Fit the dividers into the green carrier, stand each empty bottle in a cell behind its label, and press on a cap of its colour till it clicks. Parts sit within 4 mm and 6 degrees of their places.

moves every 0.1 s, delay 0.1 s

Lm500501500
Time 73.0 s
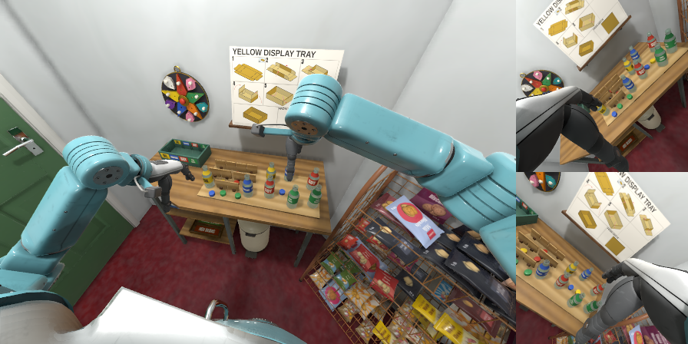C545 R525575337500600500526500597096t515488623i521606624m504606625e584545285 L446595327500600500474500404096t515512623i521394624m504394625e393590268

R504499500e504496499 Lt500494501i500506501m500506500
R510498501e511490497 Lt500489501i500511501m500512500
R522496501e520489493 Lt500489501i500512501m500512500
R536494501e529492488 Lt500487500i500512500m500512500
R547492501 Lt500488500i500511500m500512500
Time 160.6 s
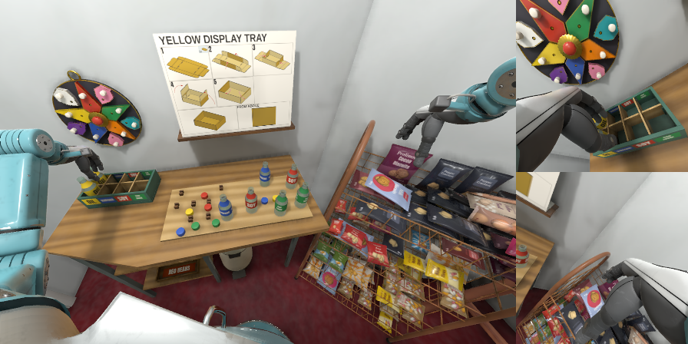C544 R597562339500600500526500597096t515488623i521606624m504606625e617554261 L366602356498600503541504409036t515479625i521428625m504428625e391586271

L557500491499515499500
L557500492499515499500
L557501492500516499500
L558501491500516499500
L557500491499516500500
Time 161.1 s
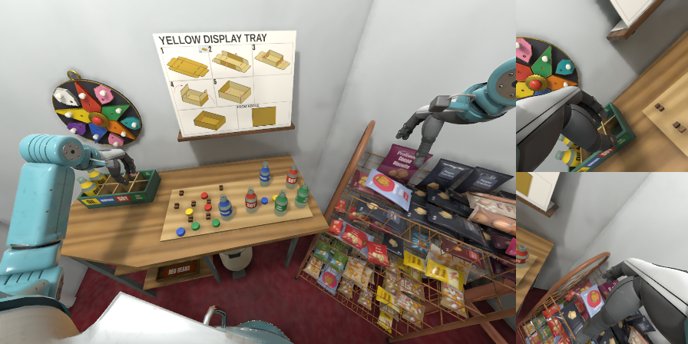C544 R597562339500600500526500597096t515488623i521606624m504606625e617554261 L398601351499600504511504401036t515479625i521428625m504428625e396594266

L557500491499515500500
L556500492500515499500
L557500492500515499500
L556499492500515499500
L556499491500516499500
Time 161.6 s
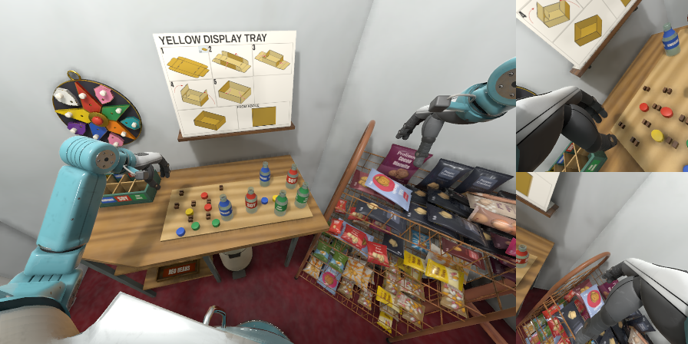C544 R597562339500600500526500597096t515488623i521606624m504606625e617554261 L428601347500600504484503401036t515479625i521428625m504428625e401597268

L556499491500516499500
L556500492499515500500
L556500492499515500500
L556500492500515499500
L554501492500515499500
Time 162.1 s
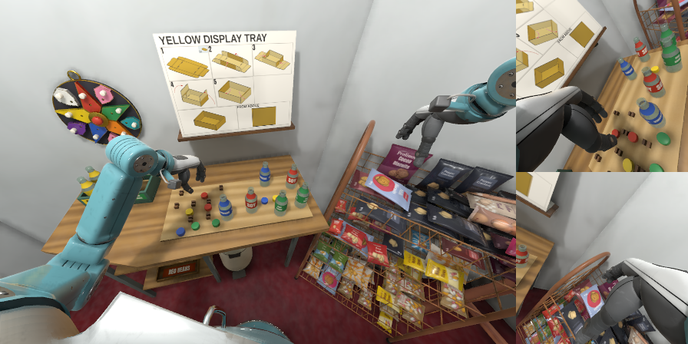C544 R597562339500600500526500597096t515488623i521606624m504606625e617554261 L457601342501600503458503409036t515479625i521428625m504428625e409598277

L545508493500512499500
L533515495500509499500
L518517497500505499500
L506514499
L500508499
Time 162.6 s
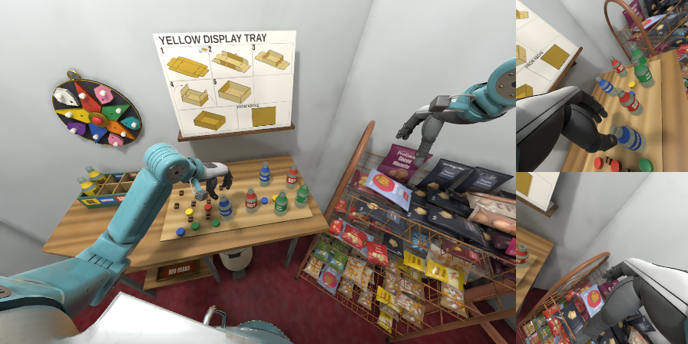C544 R597562339500600500526500597096t515488623i521606624m504606625e617554261 L472606340501600503446503416036t515479625i521428625m504428625e415601279

L500503500500500500500
L500500500
hold
hold
L499504500
L499509500
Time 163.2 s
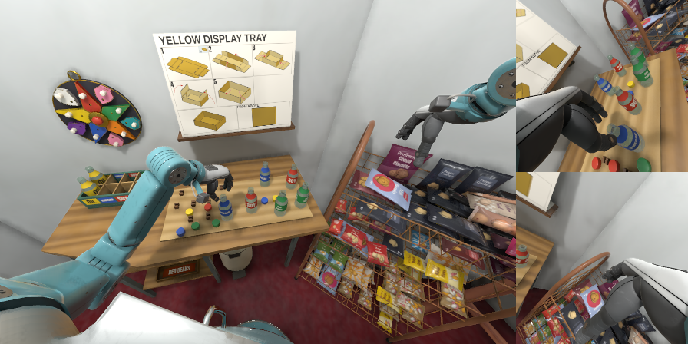C544 R597562339500600500526500597096t515488623i521606624m504606625e617554261 L472608340502600503446503416036t515479625i521428625m504428625e415601277

L500513500
L500514500t500495500i500503500m500503500
L500512500t500493500i500505500m500505500
L500509500t500493500i500505500
Lt500494500i500505500m500505500
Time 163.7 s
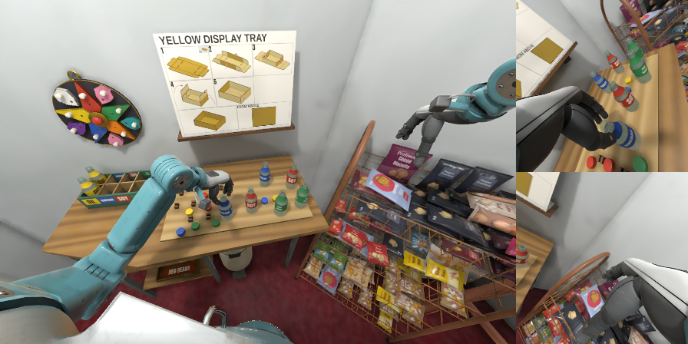C544 R597562339500600500526500597096t515488623i521606624m504606625e617554261 L472614340501600503446503416028t515474625i521432626m504431625e414602274

Lt500495500i500505500m500505500
Lt500495500i500506500m500505500
L500500500t500495500i500506500m500505500
Lt500500499i500501500m500505500
Li500500499m500505500
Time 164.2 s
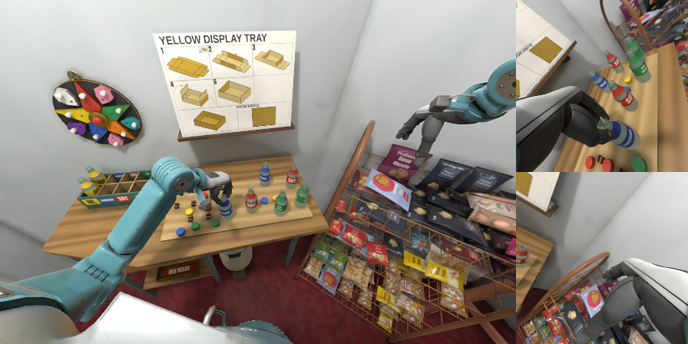C544 R597562339500600500526500597096t515488623i521606624m504606625e617554261 L472615340502600503446503416017t515469625i521437626m504438626e414603273

Lt501493498i500505498m501501499
Lt501486497i499509498m501501499
Lt501485496i499509498
Lt501487497m500503499
Lm500504498
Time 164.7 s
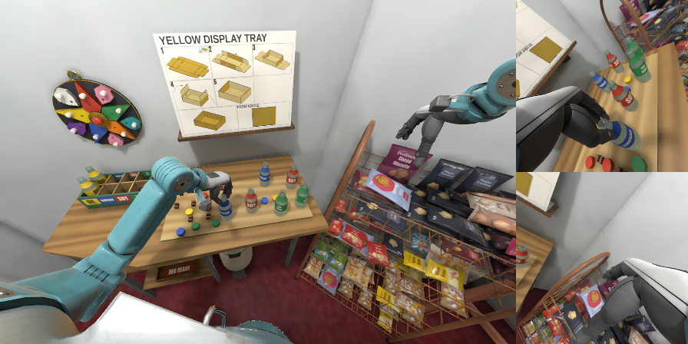C544 R597562339500600500526500597096t515488623i521606624m504606625e617554261 L472615340502600503446503416015t515468625i521438626m504439625e414603273

Li500510497
Lt502487496
L500497500t502486496
L500493500
L495485502500499500500
L487477504500497500500t502485496i499510497
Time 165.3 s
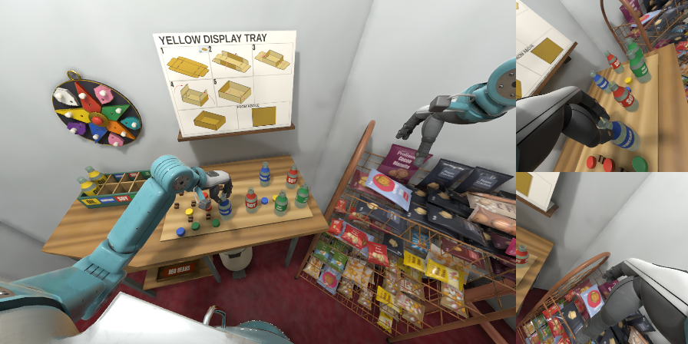C544 R597562339500600500526500597096t515488623i521606624m504606625e617554261 L472613340502600503446503416015t515468625i522438626m504439625e414602274

L474475508500494500500i499511496e493493508
L460480512500490500500t502483495m500504498
L450487515500487500500i498512496
L447490516500487500500
L447490516500487500500
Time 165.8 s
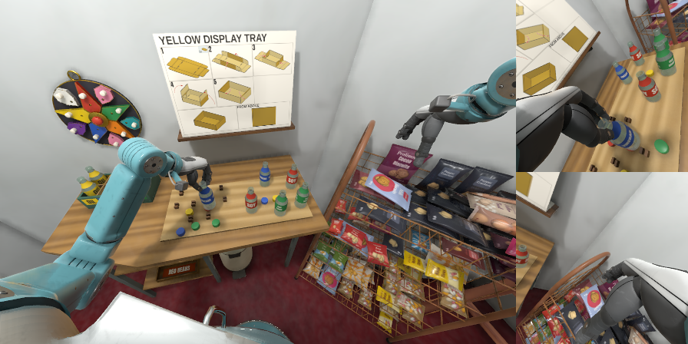C544 R597562339500600500526500597096t515488623i521606624m504606625e617554261 L451602346502600503462503408015t514468625i521438626m504439625e407598276

L447490516500487500500
L447490516500486501500
L447490516500486501500
L447490516500487501500
L447490516500487500500e490491503
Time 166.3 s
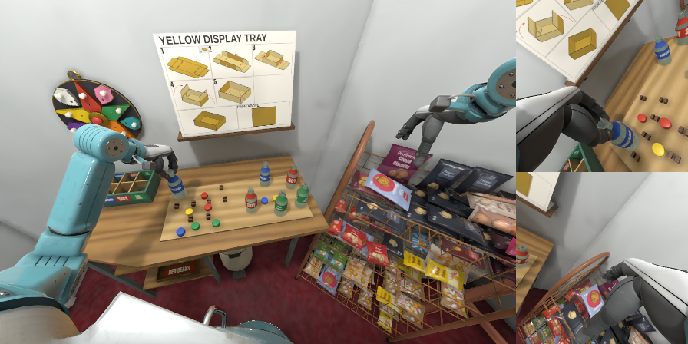C544 R597562339500600500526500597096t515488623i521606624m504606625e617554261 L423597355501600503485503401015t514468625i521438626m504439625e398592275

L447490516500486500500
L447491516500486501500
L446491516501487501500
L447492516501487501500
L447493516500486501500
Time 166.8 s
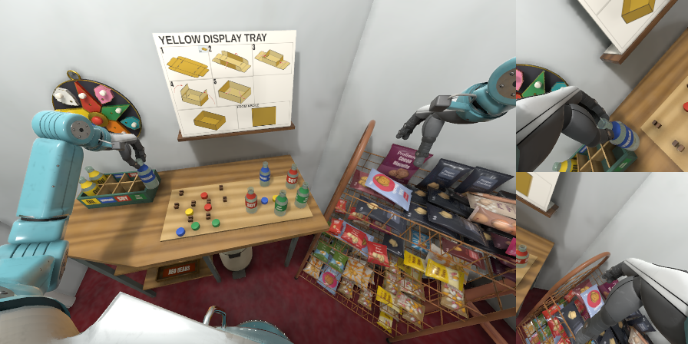C544 R595562339500600500526500597096t515488623i521606624m504606625e616554261 L393593362500600503509503400015t514468625i521438626m504439625e392586277

L446493516500486501500
L446495516500487500500
L446496516501487501500
L447498516501486501500
L447499517500486501500
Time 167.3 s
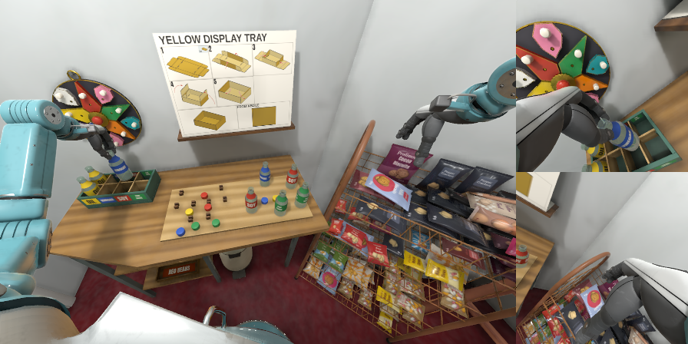C544 R595563339500600500526500597096t515488623i521606624m504606625e616554261 L368591370500600503531503405015t514468625i521438626m504439625e388578282

L453504515500488501500t504484495
L463512511501491501500
L477517507501494501500
L489516504
L498511502500499501500
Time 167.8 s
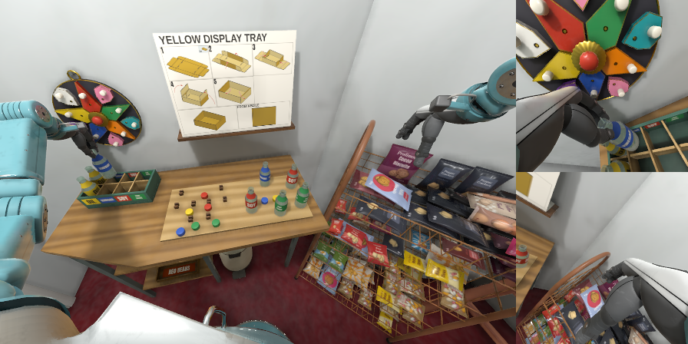C544 R595563339500600500526500597096t515488623i521606624m504606625e616554261 L348597375499600503547503412015t515468625i521438626m504439625e388569289

hold
hold
hold
hold
hold
L500502501500500498500
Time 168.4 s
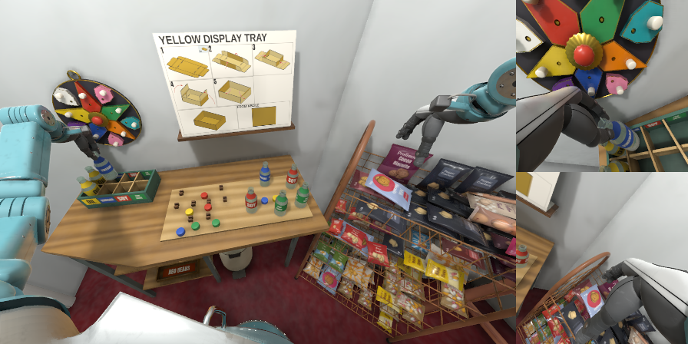C544 R595563339500600500526500597096t515488623i521606624m504606625e616554261 L348598376498600503547503412015t515468625i521438626m504439625e388569289

L500505501501500497500
L500509500t502484495m500503499
L500513500500500499500
L500520500
L500525500
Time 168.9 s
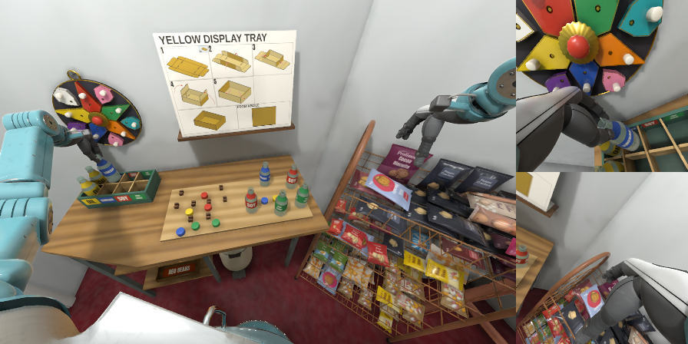C544 R595563339500600500526500597096t515488623i521606624m504606625e616554261 L348604376502600503547502412015t515468625i521438626m504439625e389571290

L500527499
L500523499
L500517499
L500510500
hold
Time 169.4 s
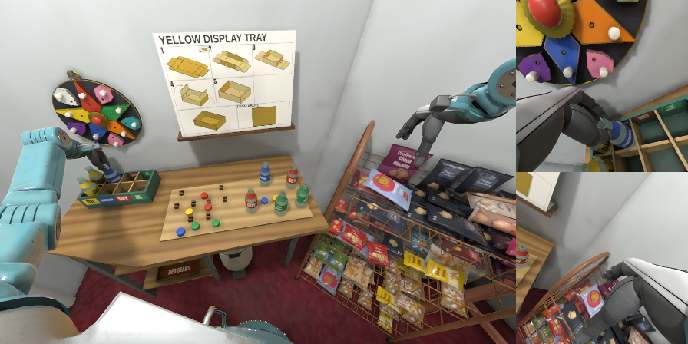C544 R595563339500600500526500597096t515488623i521606624m504606625e616554261 L348614376502600503547502412015t515468625i521438626m504439625e390574289

L500501500t501488496i500510497m500502499
Lt500496499i500503499m500501500
L500500500t500501500i500499500m500499500
Li499498500m500498500
Lt501502500i500498500m500498500
Lt501502500i500498500m500497500
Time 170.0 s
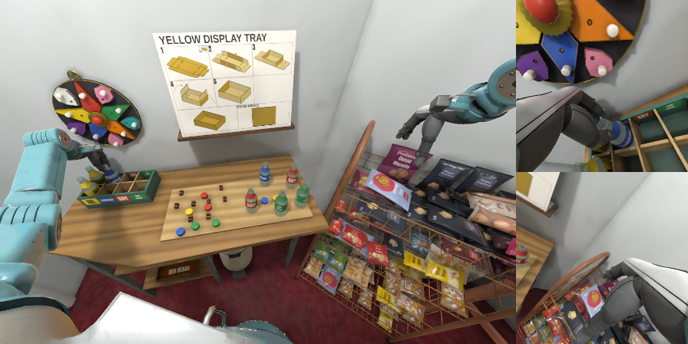C544 R595563339500600500526500597096t515488623i521606624m504606625e616554261 L348614376501600503547502412018t514470625i521436626m503438625e390574289

Lt501506500i500495500m500494500
Lt500508500i500492500m500491500
hold
Lm501496500
Li500499499
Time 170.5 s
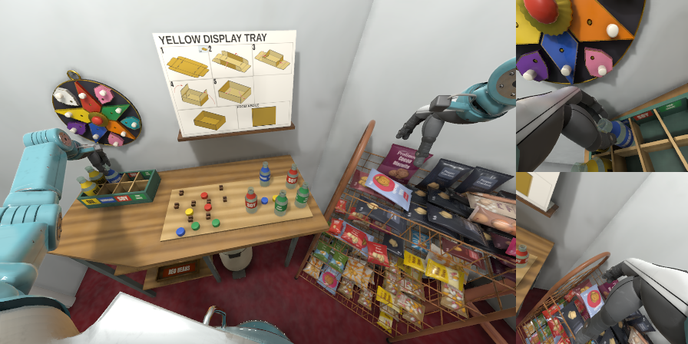C544 R595563339500600500526500597096t515488623i521606624m504606625e616554261 L348614376501600503547502412033t515477625i521429626m503429625e390574289

hold
L500497500
L501492500
L502483500
L504473500
L514472499500502500500
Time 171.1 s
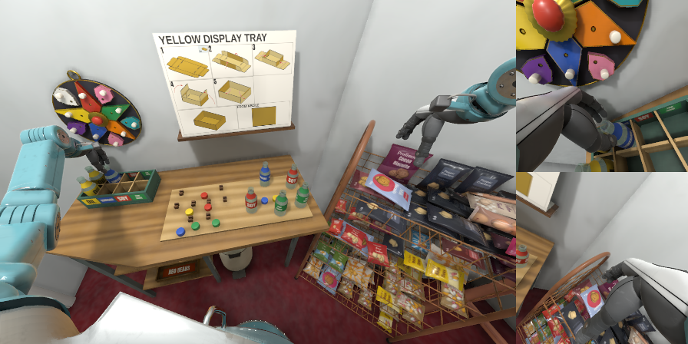C544 R595563339500600500526500597096t515488623i521606624m504606625e616554261 L349611376501600503547502412036t515479625i521428625m504428625e390573288

L530479496500505500500
L544489494500507500500
L553496493500507500500
L557500493500508500500
L558500493500508500500
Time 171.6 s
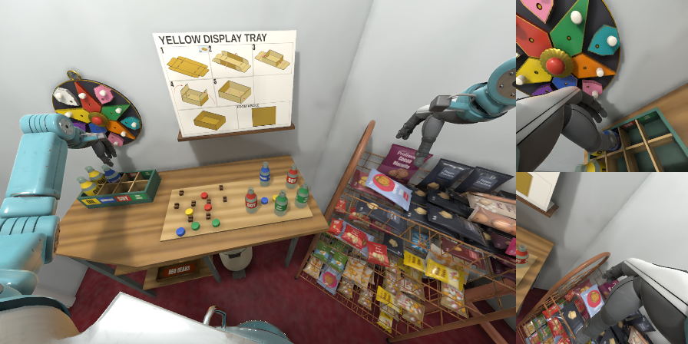C544 R595563339500600500526500597096t515488623i521606624m504606625e616554261 L365602374501600504540503408036t515479625i521428625m504428625e390579284

L558500493500508500500
L558500493499509499500
L558500494499509499500
L558500494500509500500
L558500494500508500500
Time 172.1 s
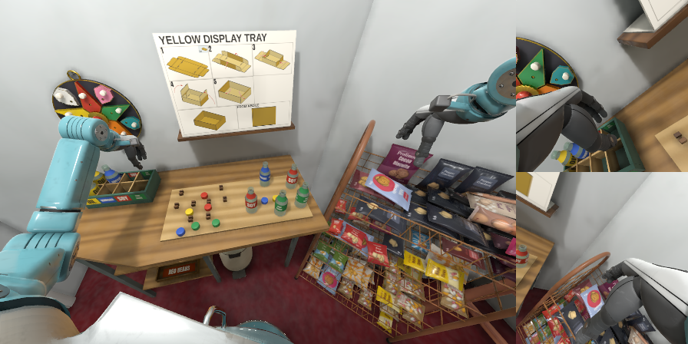C544 R595563339500600500526500597096t515488623i521606624m504606625e616554261 L398601370501600503524503403036t515479625i521428625m504428625e397589281

L557500493500508500500
L557499494500508499500
L557499496500508499500
L558499497499508500500
L558500498500509500500
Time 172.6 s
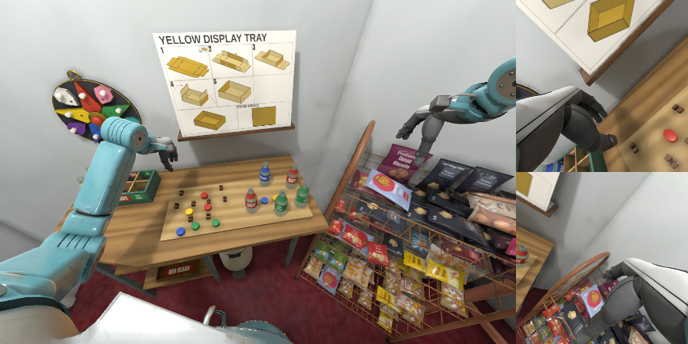C544 R595563339500600500526500597096t515488623i521606624m504606625e616554261 L428601367501600504510503401036t515479625i521428625m504428625e407593286

L558500499500509500500
L557500500500508500500
L557499502500508500500
L557499504500508500500
L557499506500508500500
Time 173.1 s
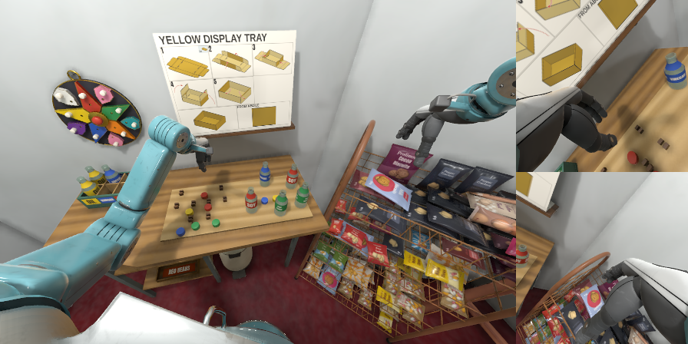C544 R595563339500600500526500597096t515488623i521606624m504606625e616554261 L456601367501600503496503400036t515479625i521428625m504428625e419594292

L556500509500508500500
L556500513500509500500
L555500517500509500500
L554500520501508499500
L553500521501508499500e529477519
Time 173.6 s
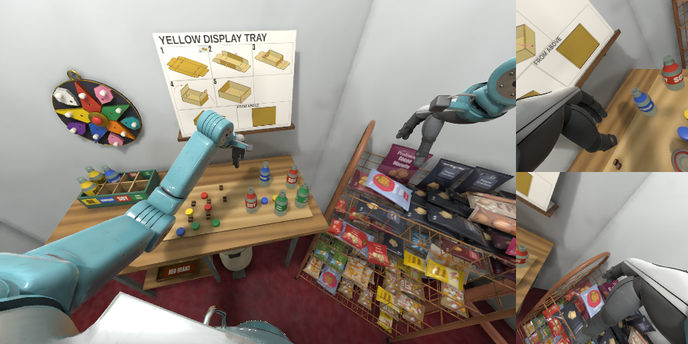C544 R595563339500600500526500597096t515488623i521606624m504606625e616554261 L488601374500600503480503402036t515479625i521428625m504428625e441588303

L548505519501508500500e519474520
L537512516500506500500e515481513
L523518511500503499500e513493504
L511516505
L502511501
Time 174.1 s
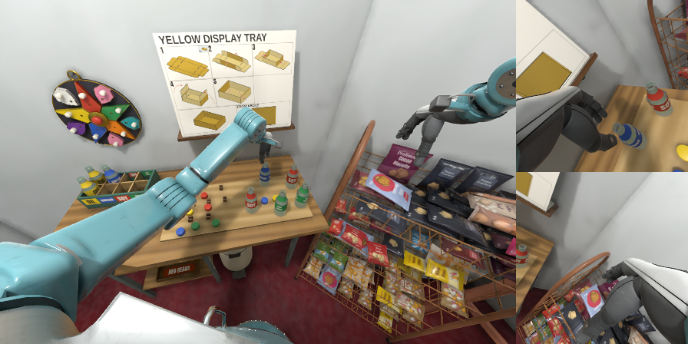C544 R595562339500600500526500597096t515488623i521606624m504606625e616554261 L507606382501600503470503405036t515479625i521428625m504428625e450581309

L499506500
hold
hold
hold
hold
L500504500500501500500
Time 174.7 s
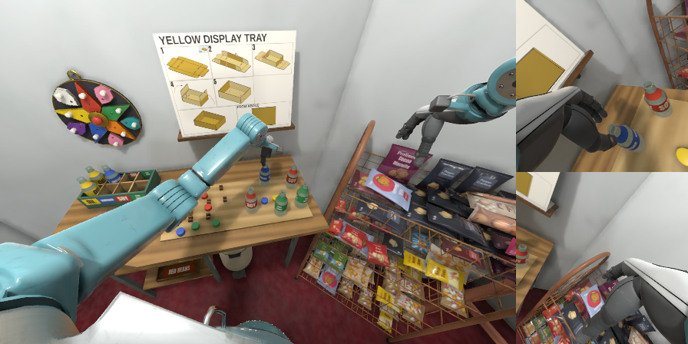C544 R595563339500600500526500597096t515488623i521606624m504606625e616554261 L507608382501600503470503405036t515479625i521428625m504428625e450581308

L500509500
L500514500
L500515500t500495499i500501500m500502500
L500513500t500493499i500503500m500505500
L500508500
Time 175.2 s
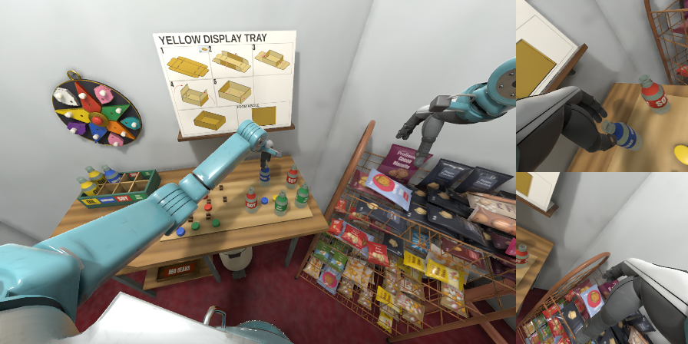C544 R595563339500600500526500597096t515488623i521606624m504606625e616554261 L507614382501600503469503405031t515475624i521429625m504430625e449583307

L500504500t500496500i500503500m500505500
Lt500497500i500503500m500505500
Li500503500m500505500
Lt500497500i500503500m500505500
Lt500497500i500503500m500505500
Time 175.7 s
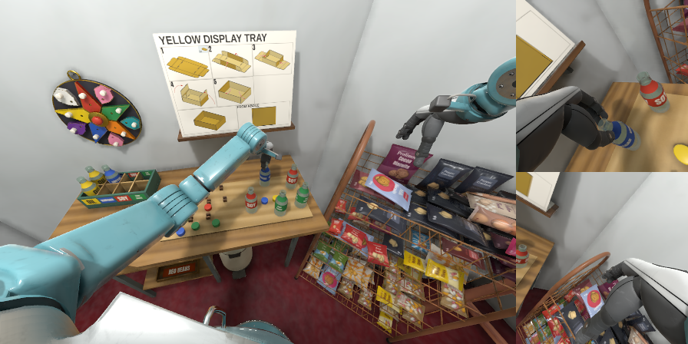C544 R595563339500600500526500597096t515488623i521606624m504606625e616554261 L507615382501600503469503405020t515471624i521433625m504437625e449584306

Lt500497500i500503500m500505500
Lt500502500i500503500m500499500
Li500503501m500499500
Li500503501
Li500505500
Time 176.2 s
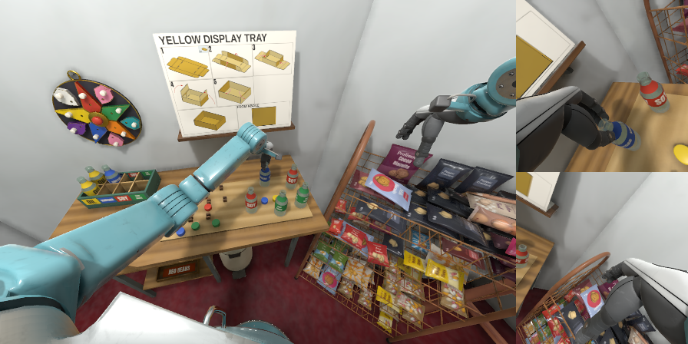C544 R595563339500600500526500597096t515488623i521606624m504606625e616554261 L507615382501600503469503405019t515472624i521437626m504438626e449584306

Lt500497499i500502499m500502499
Lt501492498i500504498m500503498
Lt501490498i500504498m500503499
L500497500
L500492500t501491498i500506498m500503499
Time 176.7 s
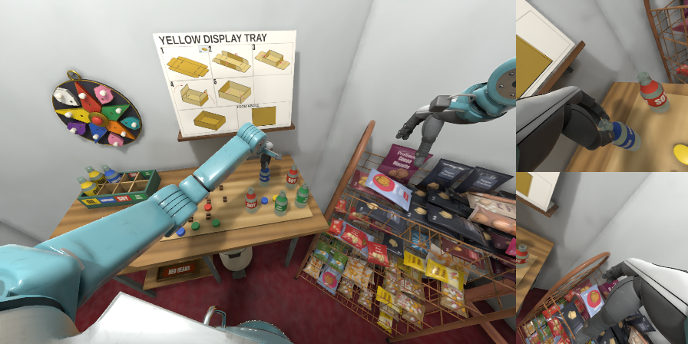C544 R595563339500600500526500597096t515488623i521606624m504606625e616554261 L507615382501600503469503405016t515470624i521439625m504440625e449584306

L495484499500499500500t501491498
L485477496500497500500i499507498
L470477492500494500500t501490498
L455485488500492500500t501489497i499508498m500504499
L446492485500490500500t501487496i500509497
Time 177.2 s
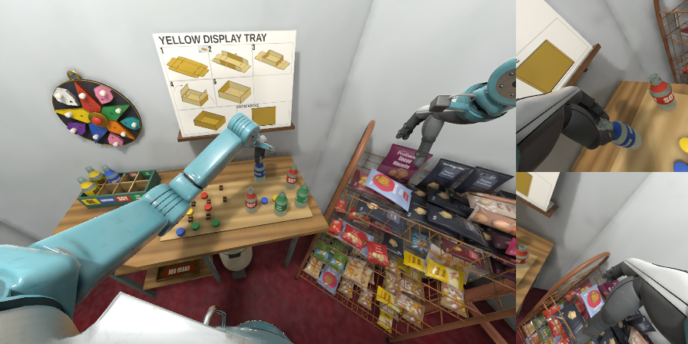C544 R595563339500600500526500597096t515488623i521606624m504606625e616554261 L496606379501600504477504403015t515470624i521439625m504440625e441585306

L444494484499490500500
L443494484499490500500t501487496m500504498
L443494485499489500500i499509497e459504485
L443494485500489501500
L443494486500489501500
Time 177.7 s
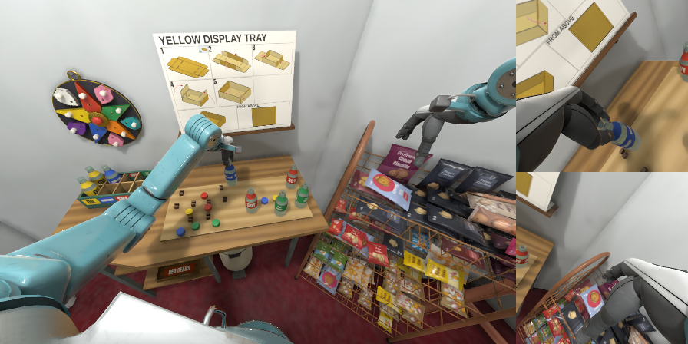C544 R597562339500600500526500597096t515488623i521606624m504606625e617554261 L468602371501600504495504400015t515469624i521439625m504441625e421589298

L443495487499490500500
L442494488499490500500
L442494489500489501500
L442494490500489501500
L443494492499490500500
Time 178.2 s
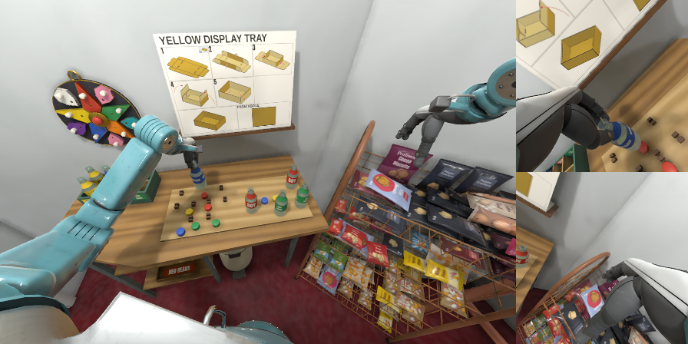C544 R597562339500600500526500597096t515488623i521606624m504606625e618554261 L441599365500600504512504401015t515470624i521439625m504441625e407588290

L442493493499490500500
L442494494500490500500
L442494495500489501500
L442494497500489501500
L442494499500489501500
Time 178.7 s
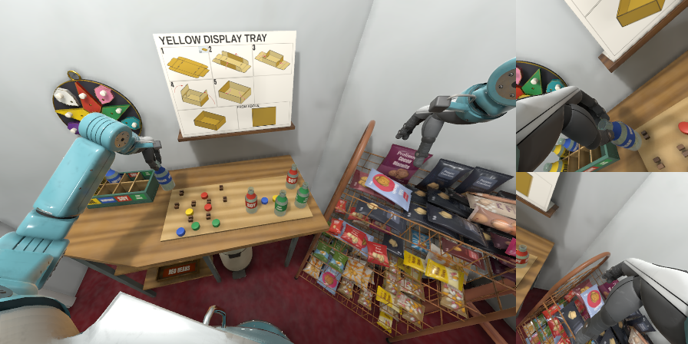C544 R597562339500600500526500597096t515488623i521606624m504606625e618554261 L408596362499600503532503405015t515470624i521439625m504441625e391583278

L442494499500490500500
L442494500500490500500
L441494501500490501500
L441494501500489501500
L442494501500489501500
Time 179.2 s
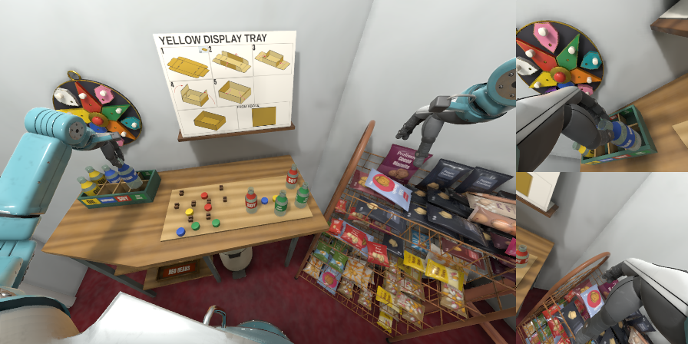C544 R597562339500600500526500597096t515488623i521606624m504606625e618554261 L377593362499600503549503413015t515470624i521439625m504441625e385578274

L442493501500490501500
L448498500500491500500
L459507500500492500500
L473514501500495501500
L487515501
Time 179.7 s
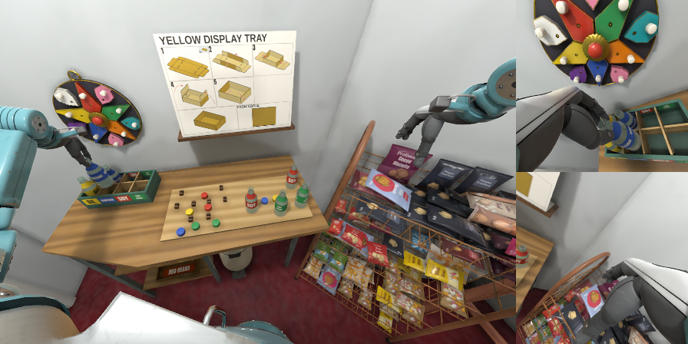C544 R597562339500600500526500597096t515488623i521606624m504606625e618554261 L353595362499600502561502421015t515469624i521439625m504441625e383573275

L497511500500499501500
L500505500
hold
hold
hold
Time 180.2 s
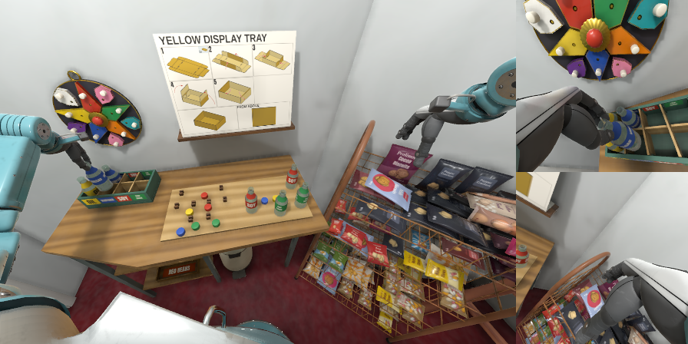C544 R597562339500600500526500597096t515488623i521606624m504606625e617554261 L352598362498600502562503422015t515469624i521439625m504441625e383574275

hold
L501502500
L501506500
L500513500500500501500
L500519500
L500523500m501505498
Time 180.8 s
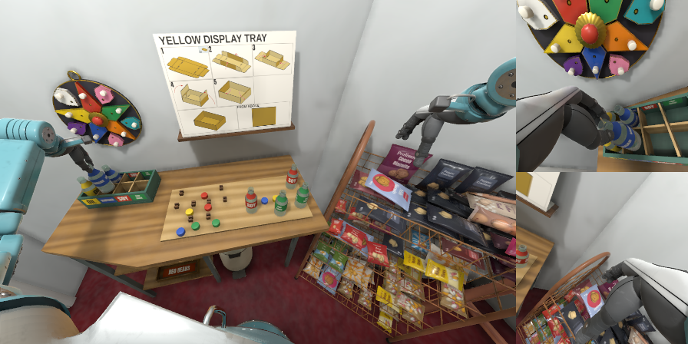C544 R597562339500600500526500597096t515488623i521606624m504606625e617554261 L352601362497600502562503422015t515469624i521439625m504441625e384575275

L500524500
L500523499
L500519499
L500514500
L500509500
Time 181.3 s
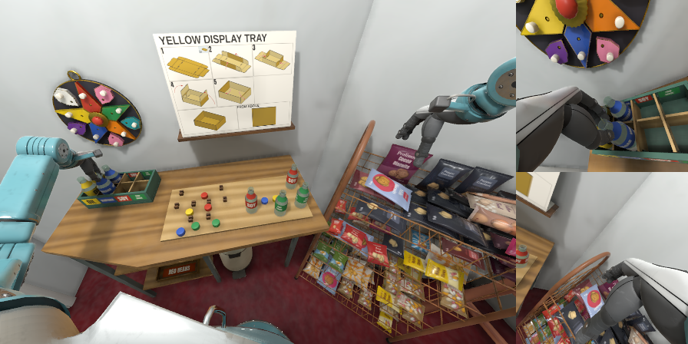C544 R597562339500600500526500597096t515488623i521606624m504606625e617554261 L352613362497600502562503422015t515470624i521439625m504441625e386580273

hold
L500501500t501490497i499506498m500504498
L500500500t500497499i500502499m500501499
Lt500501500i500499500m500499500
L500499500t500501500i500499500
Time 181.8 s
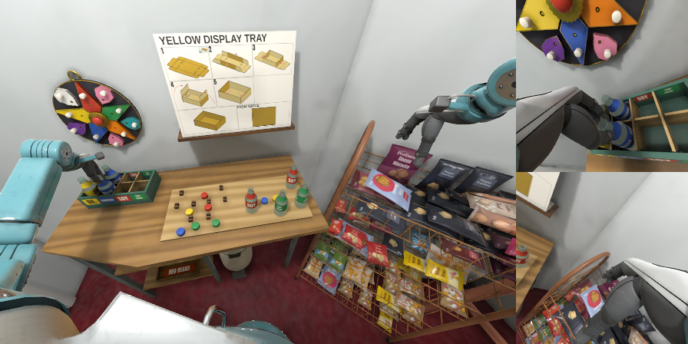C544 R597562339500600500526500597096t515488623i521606624m504606625e617554261 L352614362497600502562504422016t515470624i521439625m504440625e387580273

Lt500502500i500498500m500498500
Lt500502500i500498500m500497500
Lt500506500i500494500m500492500
Lt501506500i500492500m500490500
hold
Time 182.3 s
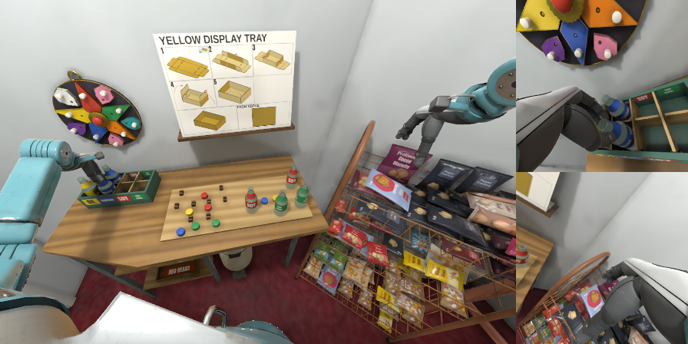C544 R597562339500600500526500597096t515488623i521606624m504606625e617554261 L352614362497600502562504422026t514475624i521434625m504434625e387580273

hold
hold
hold
L500495500
L500489500
L502479500
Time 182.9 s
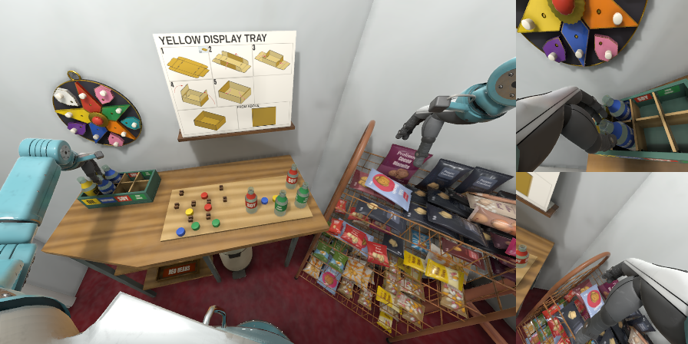C544 R597562339500600500526500597096t515488623i521606624m504606625e617554261 L352612362497600502562504422035t515478624i521428625m504428625e386580273

L507472499500501500500e492490499
L520475497500504500500
L534484496500507500500
L546492496500510499500
L553497495500511499500
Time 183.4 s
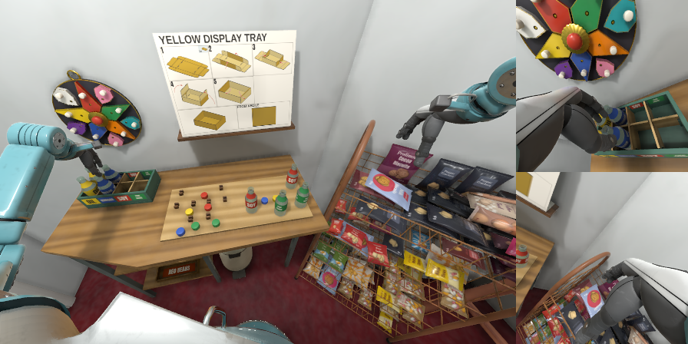C544 R595562339500600500526500597096t515488623i521606624m504606625e616554261 L363602360497600503555504416035t515478624i521428625m504428625e383579270

L555499494500511499500
L556500494500511500500
L556500495499511500500
L555500495499511499500
L555500495500512499500
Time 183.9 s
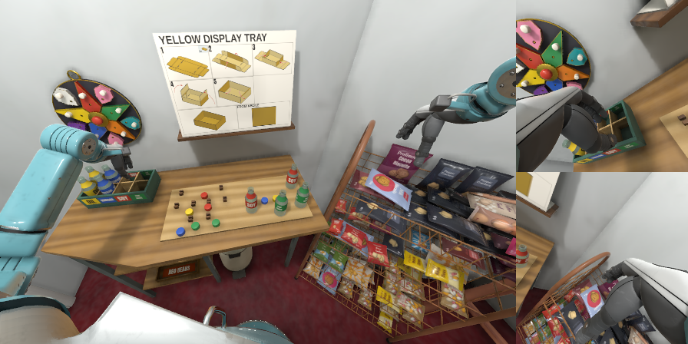C544 R595562339500600500526500597096t515488623i521606624m504606625e616554261 L392601357498600503537504407035t515478624i521428625m504428625e387585269

L555500494500512499500
L555500494500511499500
L556500495500511499500
L555500495499511500500
L555499495499511500500
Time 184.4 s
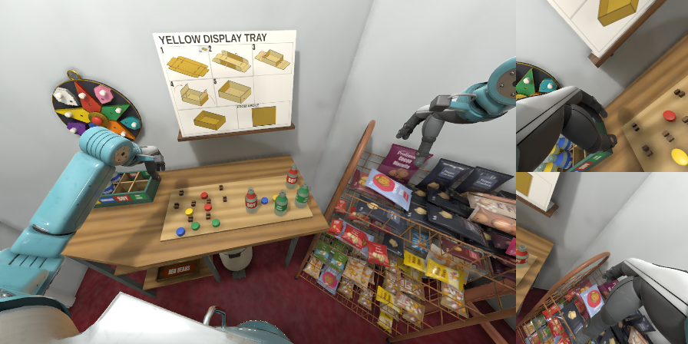C544 R595562339500600500526500597096t515488623i521606624m504606625e616554261 L419601355499600504519504402035t515478624i521428625m504428625e391588272

L555499494500511499500
L555500494500511499500
L556500494500512499500
L556499495500512499500
L555499495500511499500
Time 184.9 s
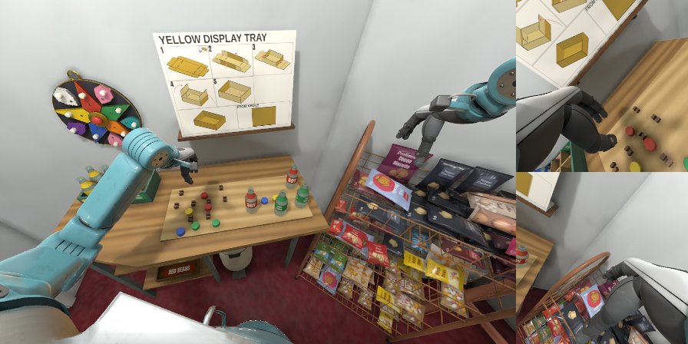C544 R595562339500600500526500597096t515488623i521606624m504606625e616554261 L448601352500600504499504400035t515478624i521428625m504428625e401591282

L555500495500511500500
L555500494499511500500
L555500494499511500500
L555500494500511499500
L553502495500511499500
